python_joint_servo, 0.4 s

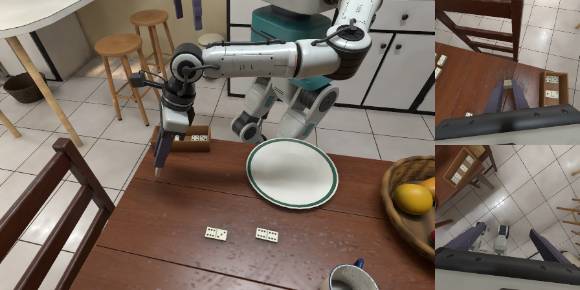R joints 110 41 -85 114 111 -100 76, 375 -148 267, 0 0 -100, 0 -100 0, 128. L joints 80 34 -78 66 73 -69 11, 682 234 107, 39 -11 -91, -35 -94 -4, 25. Torso joints 318. Camera 760 665 567, -35 -60 -72, -84 54 -4
right.servo_j([1.914, 0.711, -1.486, 1.986, 1.937, -1.741, 1.318])
right.gripper.move(0.128)
left.servo_j([1.391, 0.597, -1.370, 1.152, 1.280, -1.197, 0.193])
left.gripper.move(0.025)
torso.move(0.318)

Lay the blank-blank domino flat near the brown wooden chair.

right.servo_j([1.914, 0.711, -1.486, 1.984, 1.937, -1.742, 1.317])
left.servo_j([1.307, 0.675, -1.314, 1.077, 1.210, -0.993, 0.259])
left.gripper.move(0.022)
